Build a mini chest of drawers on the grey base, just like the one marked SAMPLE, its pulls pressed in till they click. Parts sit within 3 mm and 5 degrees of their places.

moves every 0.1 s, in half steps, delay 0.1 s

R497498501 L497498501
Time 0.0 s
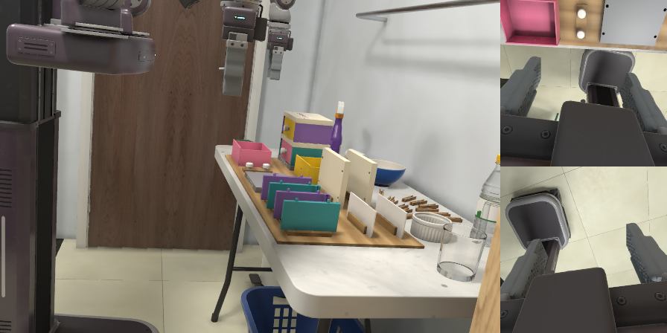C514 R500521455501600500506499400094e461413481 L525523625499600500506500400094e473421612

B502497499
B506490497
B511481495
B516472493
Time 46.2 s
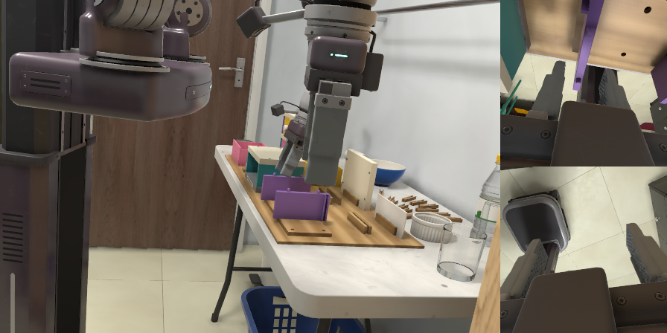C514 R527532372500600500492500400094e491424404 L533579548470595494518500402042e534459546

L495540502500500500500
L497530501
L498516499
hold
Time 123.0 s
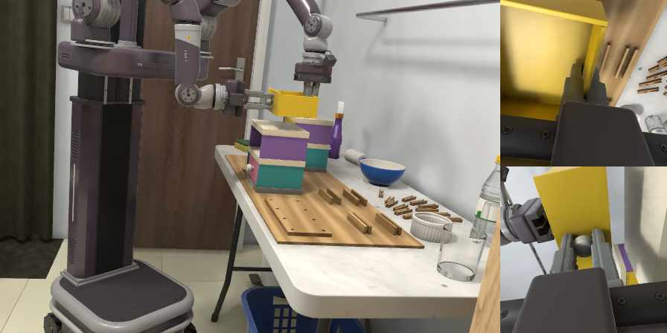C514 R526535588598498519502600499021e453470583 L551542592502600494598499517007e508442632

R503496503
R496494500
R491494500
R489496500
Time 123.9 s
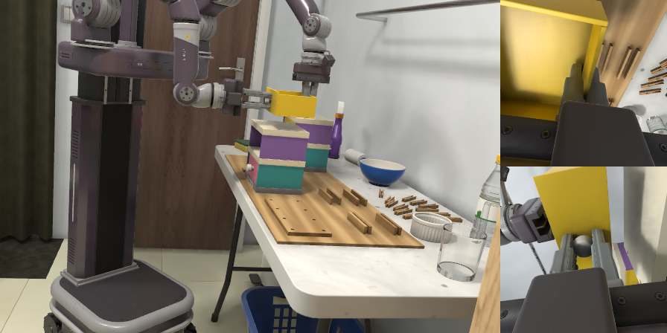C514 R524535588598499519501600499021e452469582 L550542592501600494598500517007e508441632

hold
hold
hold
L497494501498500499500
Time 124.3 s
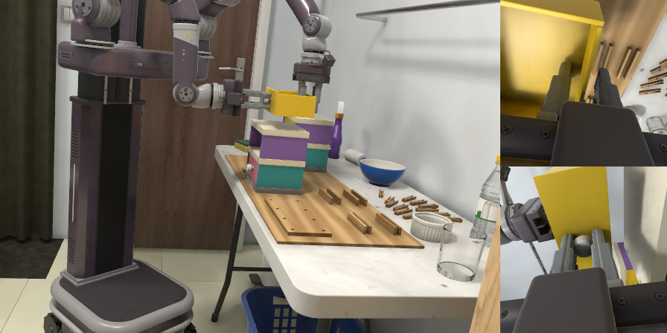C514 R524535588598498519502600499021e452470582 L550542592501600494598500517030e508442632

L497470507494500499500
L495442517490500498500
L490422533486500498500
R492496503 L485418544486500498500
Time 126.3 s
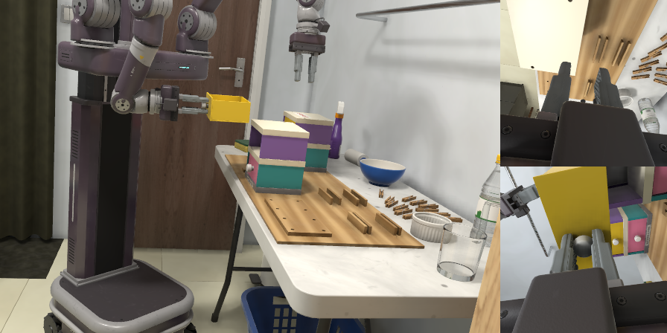C514 R481547595598498521502600500021e438483572 L546522605503599483598500517030e499424647

R511562446498490499500
R514570438498488499500
R516560448500490500500
R520544465499494502500
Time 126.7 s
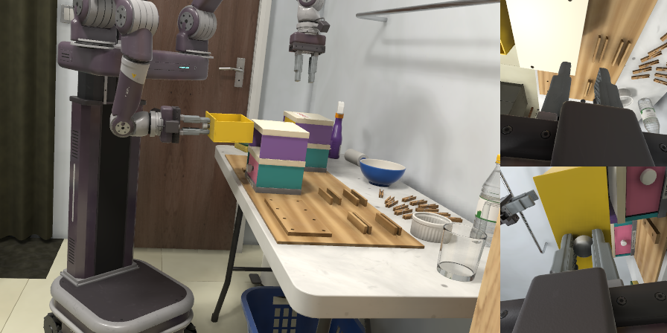C514 R485561583596497529503600500021e433495561 L546522604503599483598500518030e499424647

R521520487
R521502503
R518498504
R514498502
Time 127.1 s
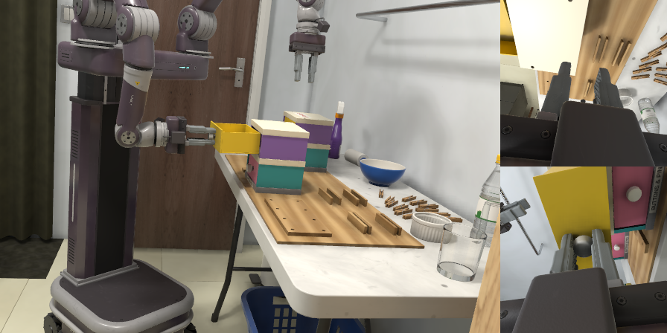C514 R490564582595498530502600499021e435497562 L546522605503599483598500518030e498424647

R510498498
R509498495
R512498499
R516498507500502500500
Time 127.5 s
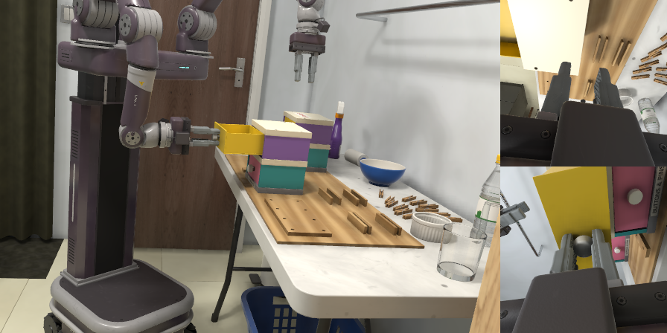C514 R492564581595498530502600500021e437497563 L546522604503599483598500517030e499424647

R520498513500508500500
R526498516501510498500
R530498517499510497500
R528498517498510499500
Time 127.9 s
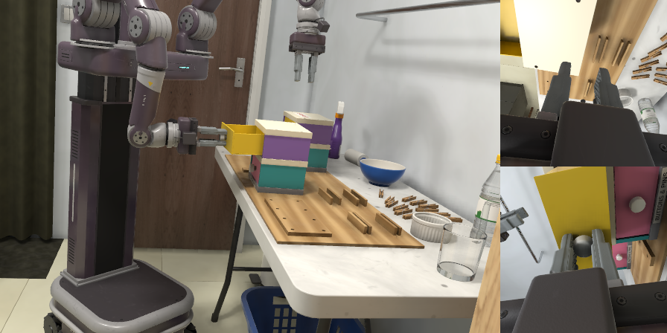C514 R498564584597497524503600499021e443498569 L546522604503599483598500518030e498424647

R517498512500506500500
R503498503
hold
hold
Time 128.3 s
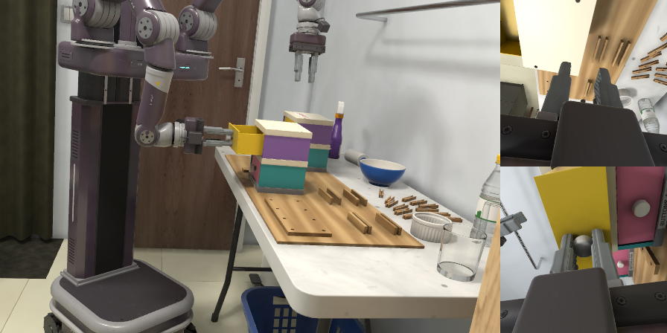C514 R501564586598498521503600499021e445497572 L547522604503599483598500517030e498424647

hold
R516500507500504500500
R536500513500508500500
R546500516500508500500
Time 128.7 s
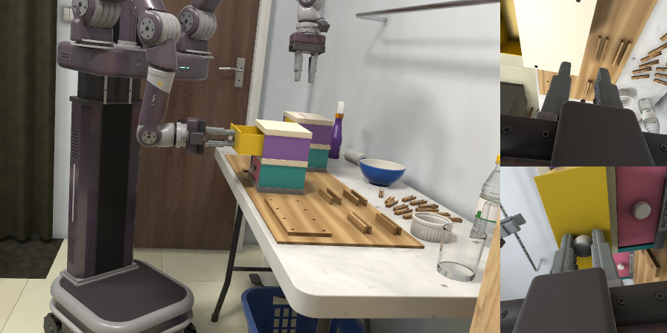C514 R505564587598498518502600500021e448498576 L546522604503599483598500518030e498424647

R549500513500506500500
R546500509
R538500508
R528500506
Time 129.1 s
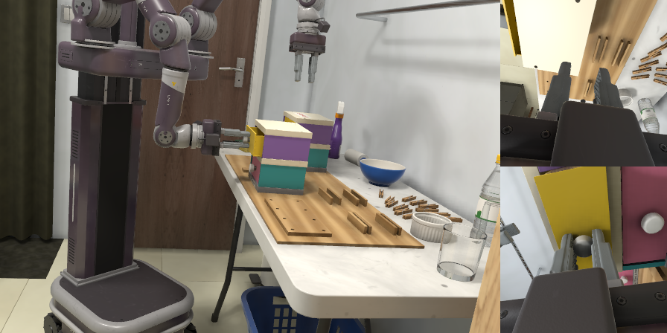C514 R515565589599498516502600500021e452498582 L547522605503599483598500517030e498424647

R521498503
R518498504
R516498503
R508500501
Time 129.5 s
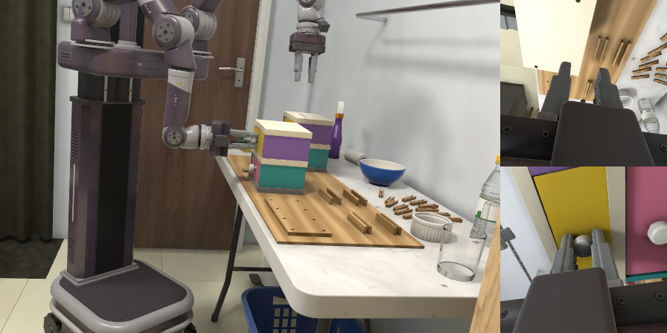C514 R520565590599498516502600500021e454498583 L547522605503599483598500517030e498424647

hold
hold
R501498503
R502498501500500500510
R502498501
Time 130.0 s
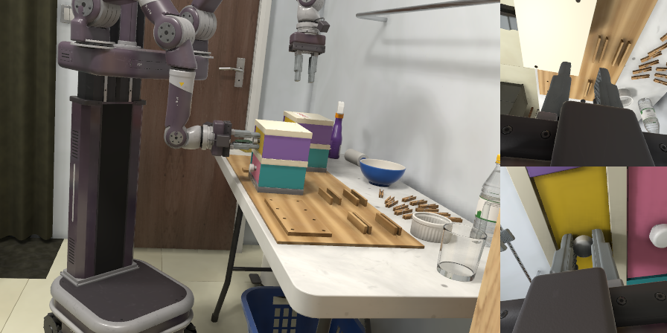C514 R520565590599498515502600500021e454498584 L546522604503599483598500517030e499424647

hold
hold
R496498500
R477498498
R453496497500500500519
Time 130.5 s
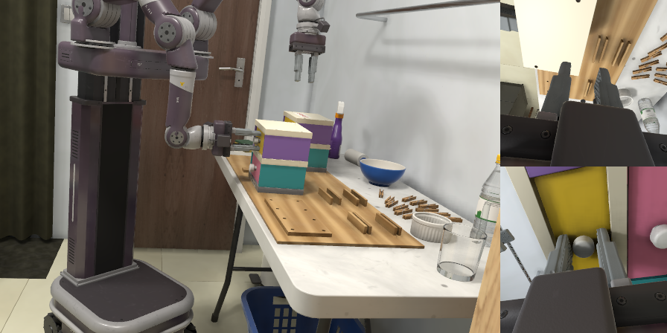C514 R520565590599498516502600500031e454498583 L547522605503599483598500518030e499424647

R435492500
R423488506
R417482516
R417478525
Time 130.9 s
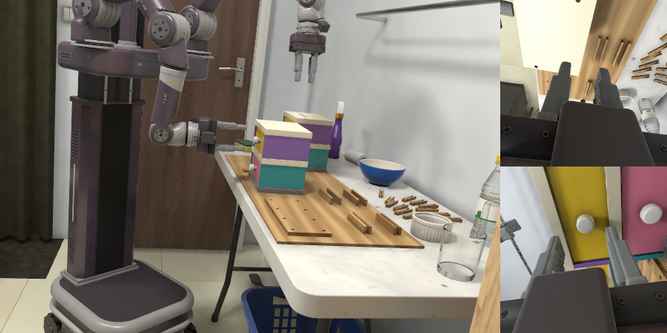C514 R505563590599498515502600500050e449496580 L546522604503599483598500517030e499424647

R433480523
R453486517
R474492508
hold
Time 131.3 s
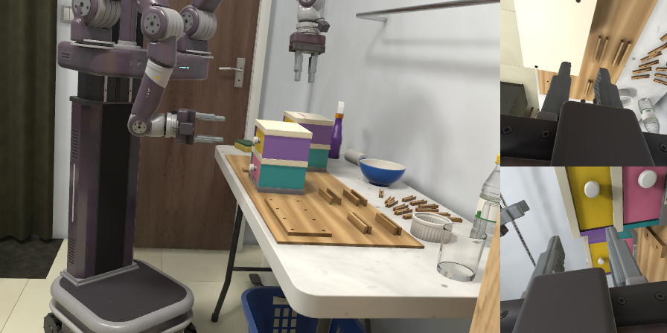C514 R492560595599498515502600500050e446494580 L546522605503599483598500517030e499424647

hold
hold
hold
hold
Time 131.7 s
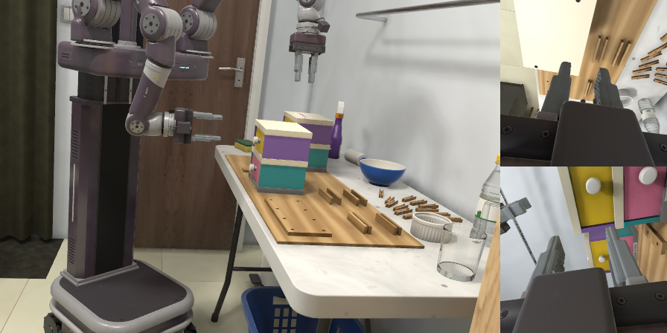C514 R492560595599498515502600500050e446494580 L547522604503599483598500517030e499424647

hold
hold
hold
hold
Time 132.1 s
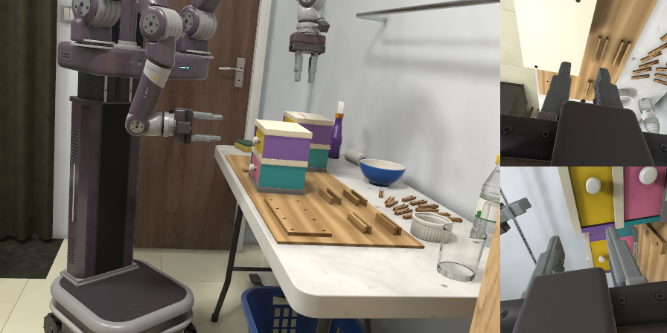C514 R492560595599498515502600500050e446494580 L546522604503599483598500517030e499424647

done
